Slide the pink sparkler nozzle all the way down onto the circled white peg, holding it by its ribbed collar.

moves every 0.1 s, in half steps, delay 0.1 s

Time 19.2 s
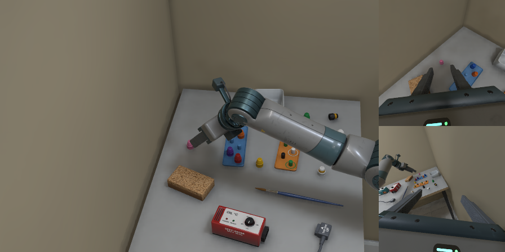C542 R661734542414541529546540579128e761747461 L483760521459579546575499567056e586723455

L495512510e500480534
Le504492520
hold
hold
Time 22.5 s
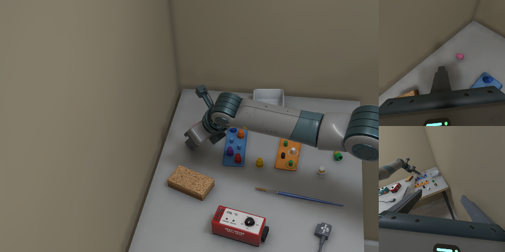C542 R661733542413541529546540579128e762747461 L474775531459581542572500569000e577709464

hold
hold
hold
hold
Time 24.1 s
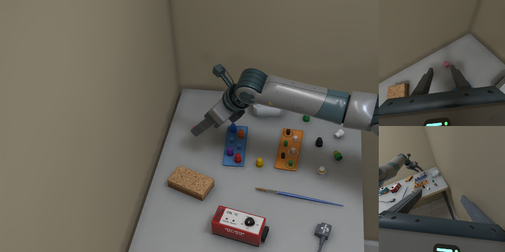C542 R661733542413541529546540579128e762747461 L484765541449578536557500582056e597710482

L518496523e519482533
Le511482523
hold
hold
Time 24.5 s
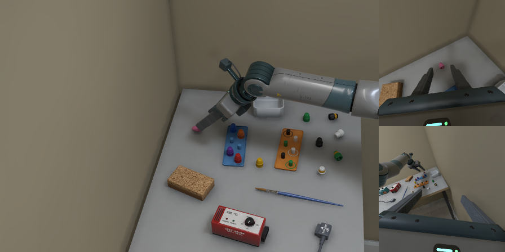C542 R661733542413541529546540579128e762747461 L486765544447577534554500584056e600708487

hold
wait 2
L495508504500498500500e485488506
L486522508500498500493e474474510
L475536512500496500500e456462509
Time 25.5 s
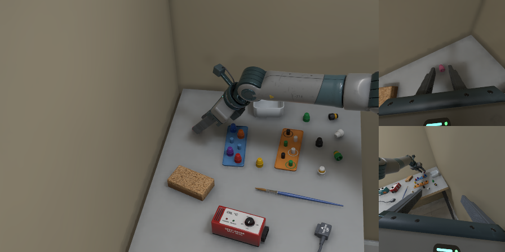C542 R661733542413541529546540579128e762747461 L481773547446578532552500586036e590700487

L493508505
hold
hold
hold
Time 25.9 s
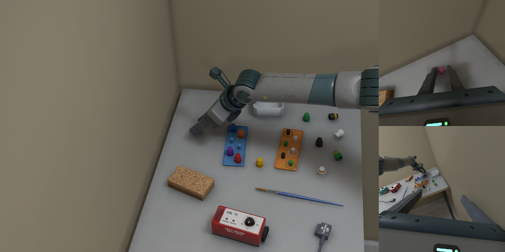C542 R661734542413541529546540579128e762747461 L479775548446578532551500586036e587698487

L502496499500500500492
hold
hold
L503496497
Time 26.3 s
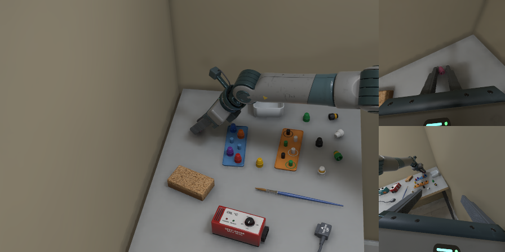C542 R661733542413541529546540579128e762747461 L479775548446578532551500586028e587698487

hold
L503496497500500500488
hold
hold
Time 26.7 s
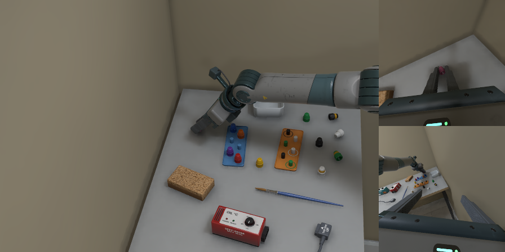C542 R661733542413541529546540579128e762747461 L479775548446578532551500586021e587698487

hold
L504496499500500500494
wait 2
L504480499
L505464496
L507444495503506501500
L512434493503516501500
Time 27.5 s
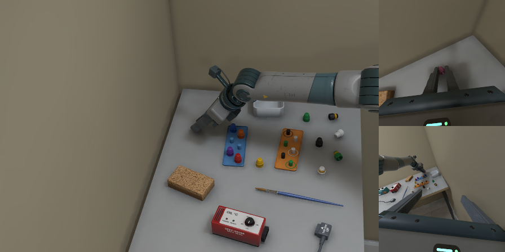C542 R661734542414541529546540579128e762747461 L479772548446578532551500586021e590698488

L526432483505528502500
L543438472507536502500
L557452458510542503500
L569464452510546503500
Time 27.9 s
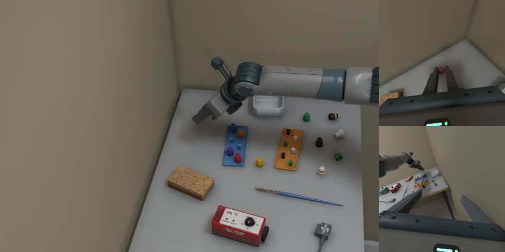C542 R661734542413541529546540579128e762747461 L483762545451576542564498577021e598703490

L573478446510548503500
L577486444511548502500
L576492442511548502500
L578496442511548502500
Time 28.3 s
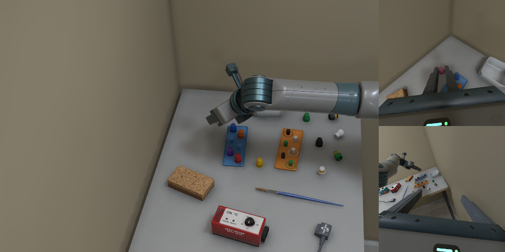C542 R661733542413541529546540579128e762747461 L493758538461573556580496560021e604710487

L577498440510548503500
L579498439509548501500
L579498439509548501500
L580498436509548501500
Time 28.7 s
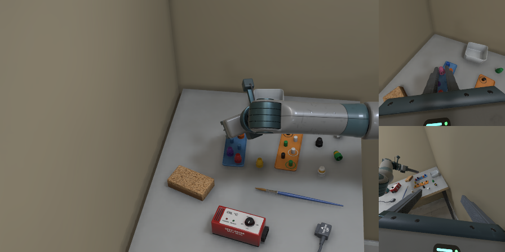C542 R661733542413541529546540579128e762747461 L508758527479569569594495534021e606720478

L580498436511546500500
L580498435511546500500e489536440
L580496435511546500500
L580498435509548501500
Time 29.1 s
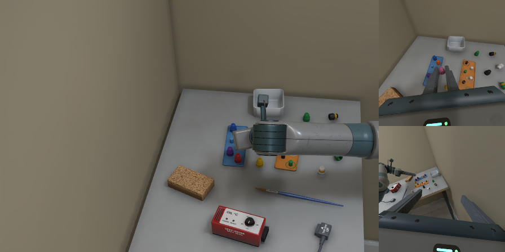C542 R661733542413541529546540579128e762747461 L519757518495565576599495511021e606724472

L579500433509548501500e487538423
L579504433509548501500e486544404
L579510433509548501500e488550380
L577516433511548500500e485546364
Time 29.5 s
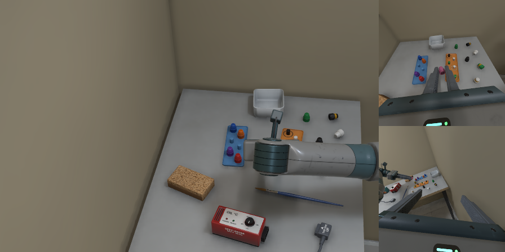C542 R661734542413541529546540579128e762747461 L531757508514562577599496485021e605731460

L572532437511546500500e483538358
L564548445510546498500e478526367
L550560457508538499500e476514389
L533562470506530500500e472506412
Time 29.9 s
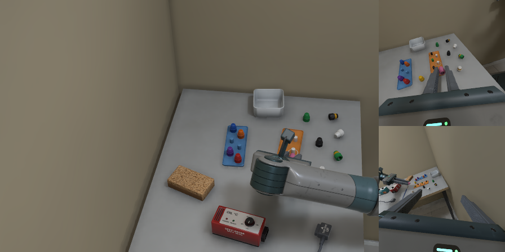C542 R661733541413541529546540579128e762747461 L544763497537557573590499456021e602738434

L521556481e479502431
L513546489502508499500e486500443
L508532493e491500456
L505520496e492500469
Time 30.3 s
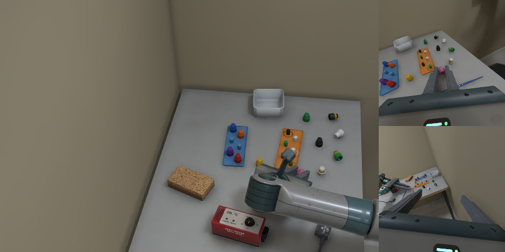C542 R661733542413541529546540579128e761747461 L548772494545555570584500447021e599738423

L502510499e493500477
Le494498479
hold
L501498497
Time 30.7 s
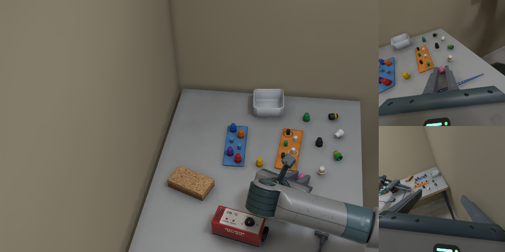C542 R661734542413541529546540579128e761747461 L548774494545555570585500447021e598738419

hold
hold
hold
L502500499
L502502499500500500510e496498489
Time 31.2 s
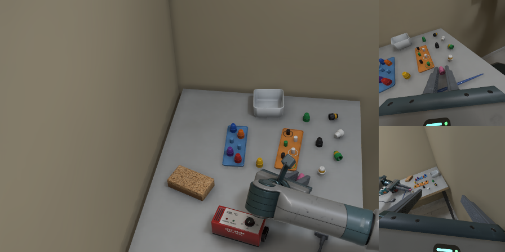C542 R661734542413541529546540579128e761747461 L548775494544555570585500447021e598738419

L502502499500500500506e495498487
hold
hold
L502494499501500502505
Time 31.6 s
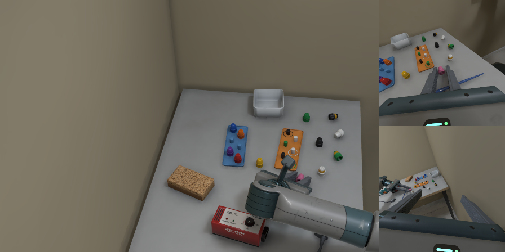C542 R661734542414541529546540579128e761747461 L548775494545555570585500447027e598738417

L502486499499500503500
L502476499497500503508e494498485
L501476497490498506500e488494470
L500480496480498510510e482492460
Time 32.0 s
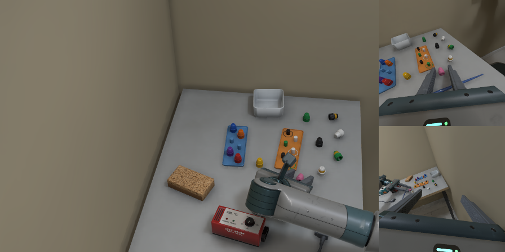C542 R661734542413541529546540579128e761747461 L548773494543558569585500447040e597738415

L500484496469496514500e482490464
L500486496462494519500e476486466
L499484498459494520500e469482469
L502488499459496520500e464480480
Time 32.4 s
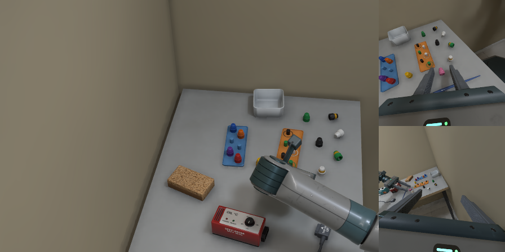C542 R661733542413541529546540579128e761747461 L547771493535574557586498449050e594736409

L503490503459496520500e456476487
L504490505459496520500e450470494
L505492507457494521500e441464497
L505492507457494521500e438460505
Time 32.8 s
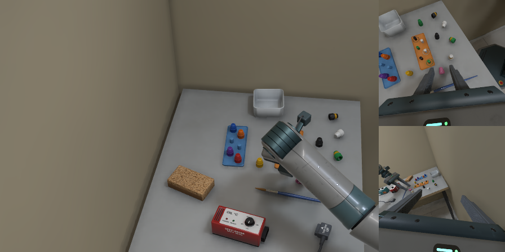C542 R661733542414541529546540579128e761747461 L547770494526588541588496452050e588733407

L505494507457494521500e436456517
L505494507459494520500e436454527
L505494507459496520500e440454539
L504494505459496520500e444456550
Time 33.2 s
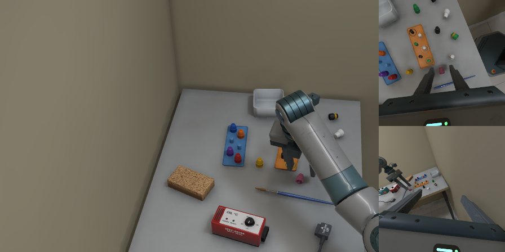C542 R661733542414541529546540579128e761747461 L548769495514597518590496456050e578726409

L504494505457496521500
L504494505457494521500
L506492509457494521500e484480586
L508490510459494520500e470462583
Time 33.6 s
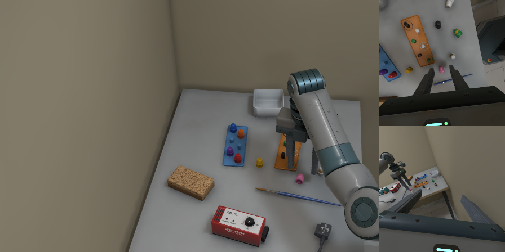C542 R661734542414541529546540579128e761747461 L548769496501600494591496460050e571720419

L508488510459496520500e447434579
L505488507459496520500e436412579
L503488503460496520500e439408580
L503490503464494518500e454416580
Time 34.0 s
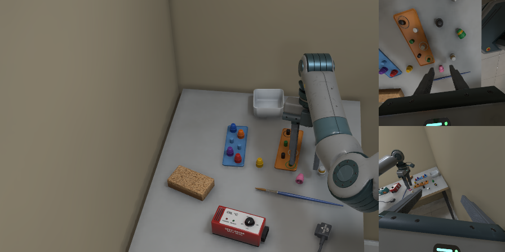C542 R661733542414541529546540579128e762747461 L549767498489594467593498463050e561707436

L504490500472496515500e469434570
L502492499478496511500e481450557
L502492499488498507500e490468536
hold
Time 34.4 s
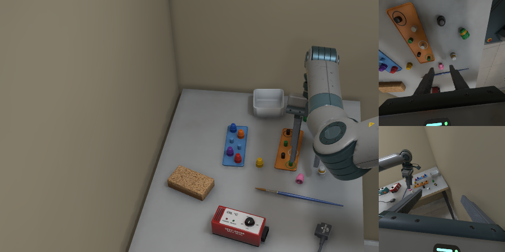C542 R661734542414541529546540579128e761747461 L549766498483587453594500465050e557698445

hold
hold
hold
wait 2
L500510496500500500494
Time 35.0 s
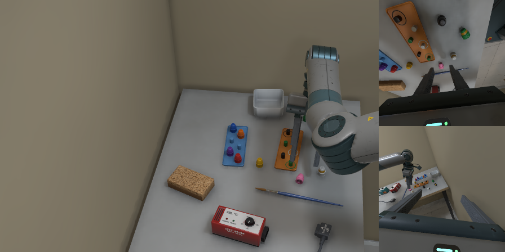C542 R661734542413541529546540579128e762747461 L549766498482587453594500465050e557697446

L496522491500500500489
L493536483
L492540480500500500494
L492536480
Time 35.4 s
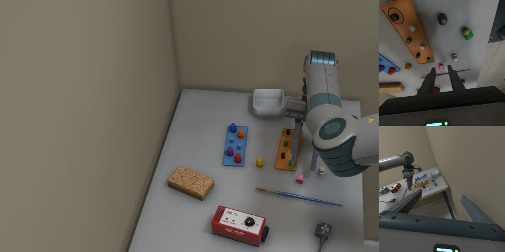C542 R661734542413541529546540579128e762747461 L548771497483586453594500465033e558699444

L493528483
L497518488
L499512492
hold
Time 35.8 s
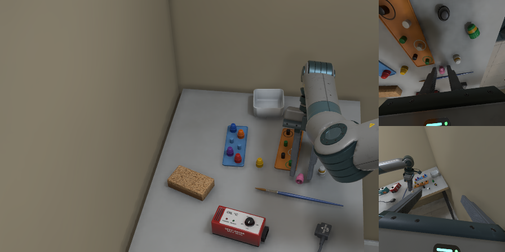C542 R661733542414541529546540579128e762747461 L547775494483586453594500466033e558700443

L501500497
hold
L504498499500500500493
hold
hold
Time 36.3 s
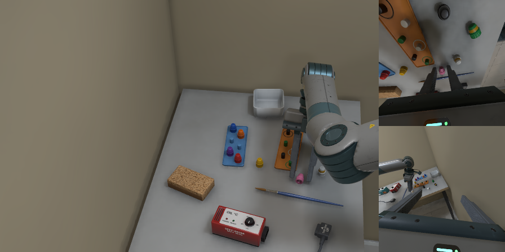C542 R661734542413541529546540579128e762747461 L547776494483587453594500466026e558700442

hold
L502496499500500500488
hold
hold
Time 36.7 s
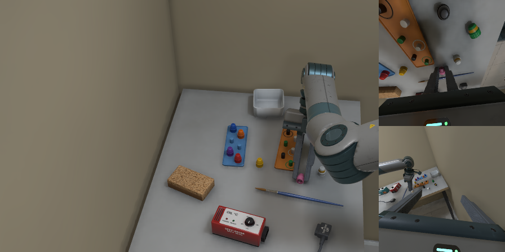C542 R661733542413541529546540579128e762747461 L547776494483586453594500466019e558700442

hold
L502498499500500500494
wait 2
L503482501
L503468501503500501500
L503462503510496503500
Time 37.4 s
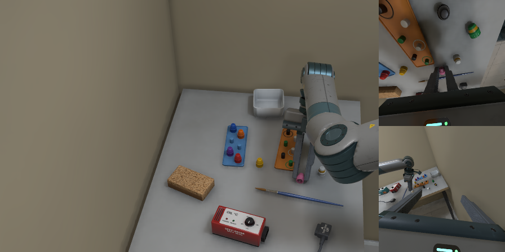C542 R661734542413541529546540579128e762747461 L547774494483587453594500465019e557700442

L504468505517490504500
L506478509528484506500
L504480511535482508500e499520442
L503480514540480508500e521550434
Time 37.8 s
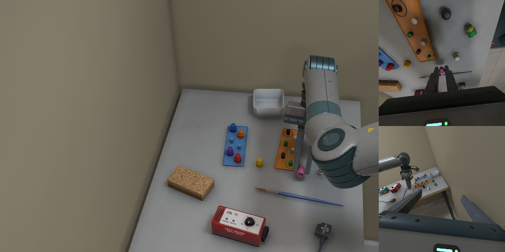C542 R661733542413541529546540579128e762747461 L547770495483591461596506471019e556699438

L501480514542478507500e544576436
L500480517540478508500e557584443
L500482517540478510500e565584451
L502484521540478510500e570580460
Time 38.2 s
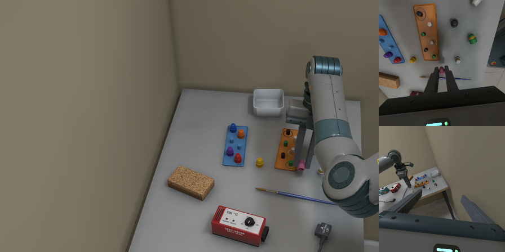C542 R661733542413541529546540579128e762747461 L547767499483597484598515487019e563711425

L502484523540476510500e574576465
L502486527540476510500e577572472
L502490527540478510500e581570477
L501492530540478510500e584568480
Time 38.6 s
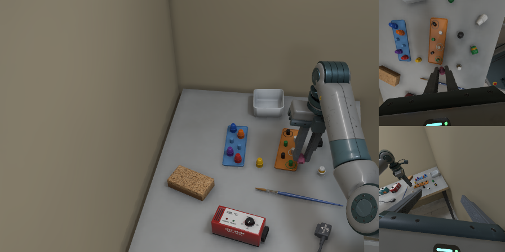C542 R661733542413541529546540579128e762747461 L547765502479598502598520502019e572721421

L501492530540478510500e590564482
L501492530542478509500e594562487
L501494530543478511500e598558487
L501496530541478512500e601556490
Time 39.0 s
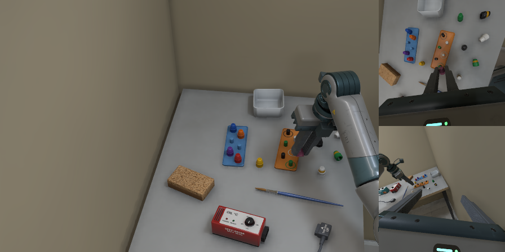C542 R661734542413541529546540579128e761747461 L547764508473593525595522522019e590734417

L500496528541476512500e606550495
L498498529540476510500e609546498
L499498526542478509500e614542501
L499500526542478509500e617538502
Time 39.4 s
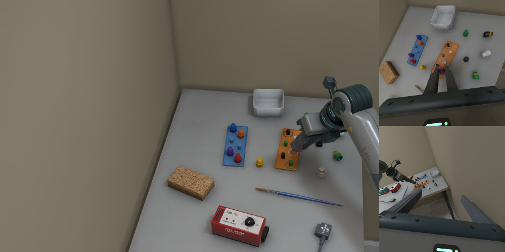C542 R661733542413541529546540579128e761747461 L547764512465585539591520537019e603740416

L499502524542478509500e618532505
L500504522540476510500e619526507
L498506518540478510500e620520509
L498508516543478511500e624516516
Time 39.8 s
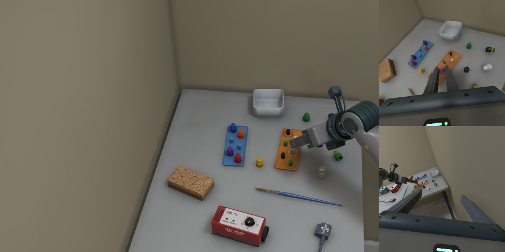C542 R661733542413541529546540579128e761747461 L547765517456572553584514552019e622746417

L496508512543478511500e625510524
L498508507538480509500e617504531
L500508504531482507500e600498536
L500508504522486506500e576496535
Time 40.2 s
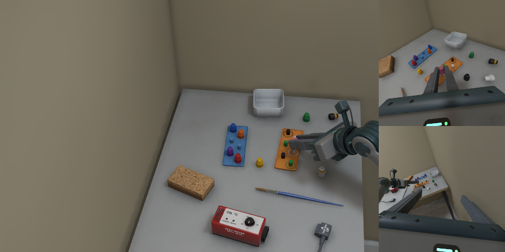C542 R661733542413541529546540579128e761747461 L546766519446557562577504564019e641748420

L501512504514490503500e553494531
L501508504e534496526
L501506502e522496524
L501502502501500502500e513498516
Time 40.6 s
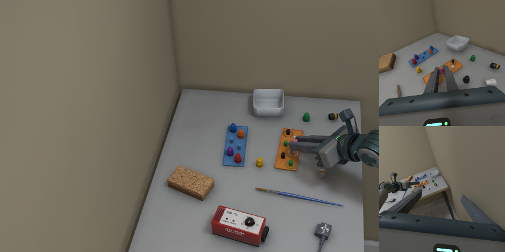C542 R661734542413541529546540579128e761747461 L546768519441550563573500568019e652747426

Le506498510
hold
hold
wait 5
L499500498
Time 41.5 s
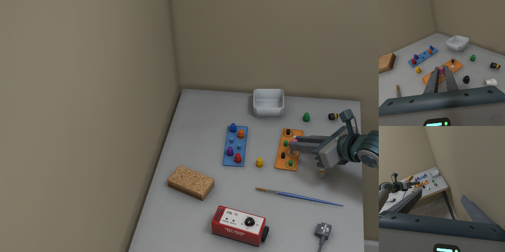C542 R661734542413541529546540579128e761747461 L546768520441550563573501568019e653747427

hold
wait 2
L499498498
L497500499e501500508
L496504500e503498514
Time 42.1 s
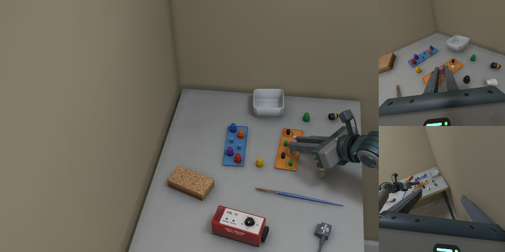C542 R661734542413541529546540579128e761747461 L545769520441550563573501568019e653747427

L497506499e503498514
L499508498
L501508497
L501510497
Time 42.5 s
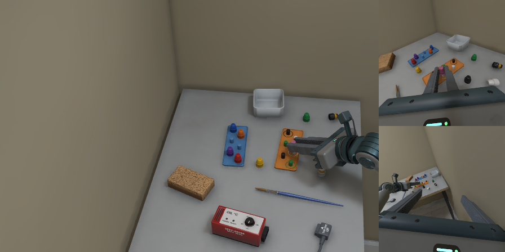C542 R661734542413541529546540579128e761747461 L545770520441550563573501568019e654746429

L502510499
L502512499
L500510500
L499510498
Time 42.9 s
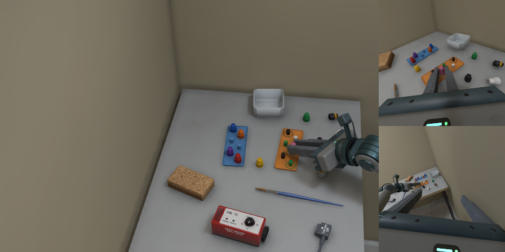C542 R661733542413541529546540579128e761747461 L545772520441550563573501568019e654746428

L499510498
L501510497
L501508497
L502506499
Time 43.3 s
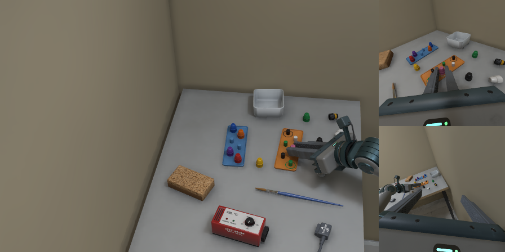C542 R661734542413541529546540579128e761747461 L545774520441550563573501568019e654746428

hold
hold
hold
L502500499499500498510
L502498499499500498507
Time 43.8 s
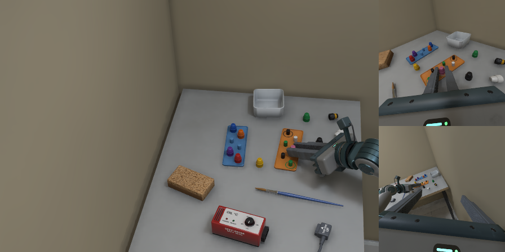C542 R661733542413541529546540579128e761747461 L545774520441549563573501568019e654746428

L501492497
L502484495
L505468491e495502487
L511454489502500499524e496502484
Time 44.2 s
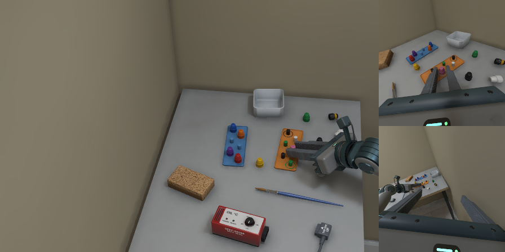C542 R661734542413541529546540579128e761747461 L545773519441550563573501568026e654746428

L514432486e501500487
L518416480e506500493
L521404477e501500491
L523402476e499502492
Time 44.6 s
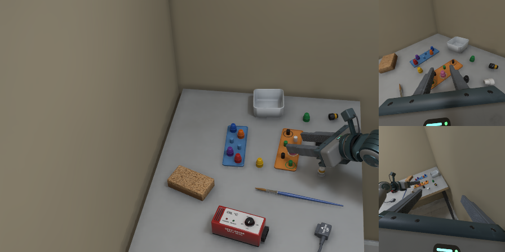C542 R661733542413541529546540579128e761747461 L547764518441550563573500568050e654747426

L519412477
L516430481
L511456489
hold
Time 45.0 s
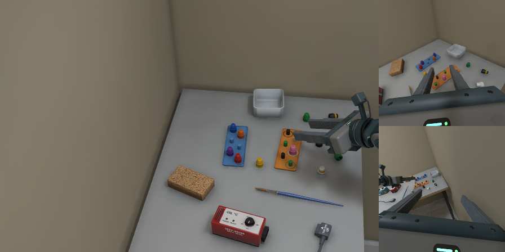C542 R661733542413541529546540579128e761747461 L550750514441550563573500568050e654747426

hold
hold
L501498497
hold
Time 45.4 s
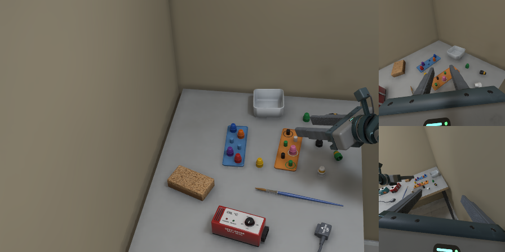C542 R661734542413541529546540579128e761747461 L551747514441550563573500568050e655747426

hold
hold
hold
hold
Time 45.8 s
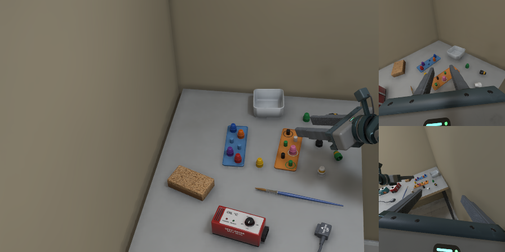C542 R661733542413541529546540579128e761747461 L551747513441550564573500568050e655747426

hold
hold
hold
hold
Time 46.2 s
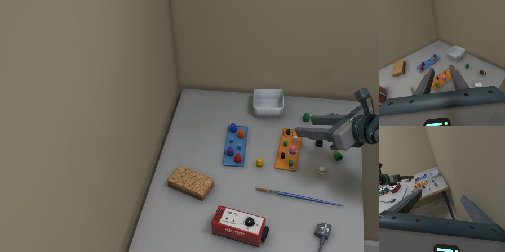C542 R661733542413541529546540579128e761747461 L551747513441550564573500568050e655747426

done
